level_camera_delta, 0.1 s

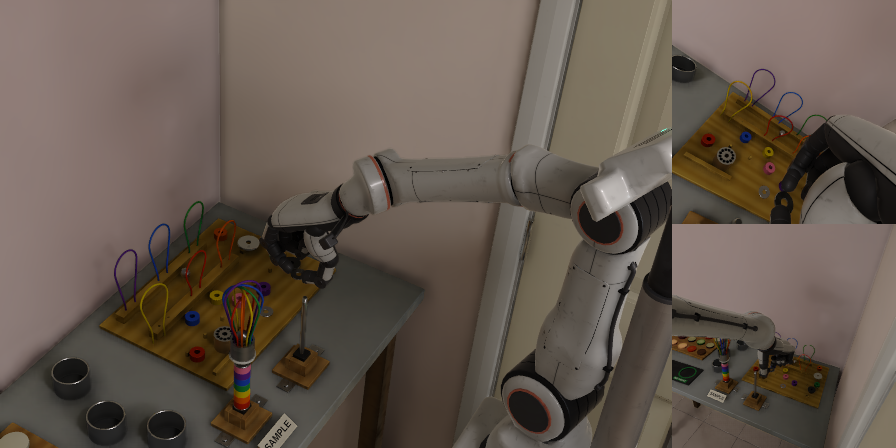R 11 1240 1391, 1 100 1, -81 0 59, 8, tips 24 45 155, 25 87 157, 9 62 99, -14 57 89, -30 56 80. Base. Camera 1395, 4 63 78, 100 -6 0

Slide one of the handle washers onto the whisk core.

R502493486499481500498t500502499i500499500m500500500r500500500l501500500
